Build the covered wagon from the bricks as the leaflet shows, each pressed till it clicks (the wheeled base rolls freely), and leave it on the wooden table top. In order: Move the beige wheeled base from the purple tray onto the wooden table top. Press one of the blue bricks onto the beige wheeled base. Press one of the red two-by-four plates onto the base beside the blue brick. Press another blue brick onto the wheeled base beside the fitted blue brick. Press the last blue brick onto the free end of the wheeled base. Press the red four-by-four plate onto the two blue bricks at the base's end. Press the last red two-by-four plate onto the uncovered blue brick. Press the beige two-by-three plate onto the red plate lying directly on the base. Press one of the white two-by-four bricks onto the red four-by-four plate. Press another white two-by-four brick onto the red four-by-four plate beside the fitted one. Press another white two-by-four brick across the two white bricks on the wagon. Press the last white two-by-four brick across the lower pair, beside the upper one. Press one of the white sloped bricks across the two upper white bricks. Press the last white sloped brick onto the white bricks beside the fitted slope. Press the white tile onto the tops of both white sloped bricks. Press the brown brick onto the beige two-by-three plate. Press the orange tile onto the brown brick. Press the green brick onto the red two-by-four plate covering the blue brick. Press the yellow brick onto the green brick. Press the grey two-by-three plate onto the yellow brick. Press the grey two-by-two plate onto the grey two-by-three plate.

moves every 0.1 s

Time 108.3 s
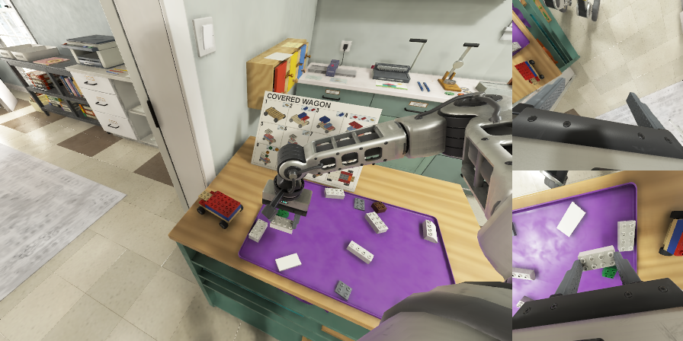C543 R516619329500600500408500539056e584539316 L399537273500600500408500461110e375507210 E476542

R455482516500506500500
R452489517500506500500
R451491517500506500500
R451492517500506500500
R452493517501506500500
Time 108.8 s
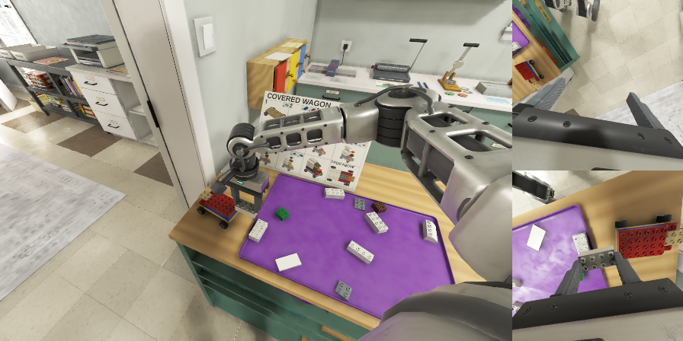C543 R490613338501600499413501549056e561539325 L399537273500600500408500461110e375507210 E476542

R456497515501506500500
R462501513501506501500
R472506510500505501500
R481510508500504500500
R490510504
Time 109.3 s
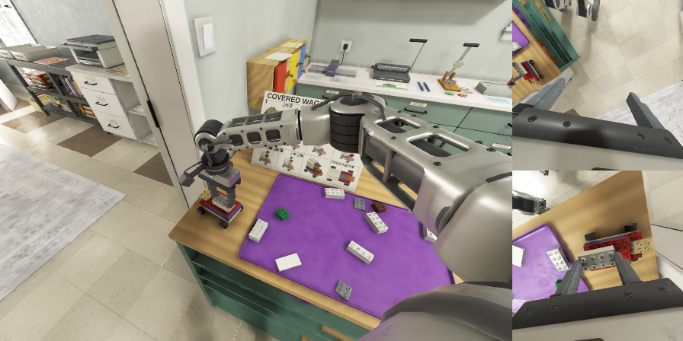C543 R475615344501600499417501556056e542542325 L399537273500600500408500461110e375507210 E476542

R496508502
R500505500
hold
R500500500
hold
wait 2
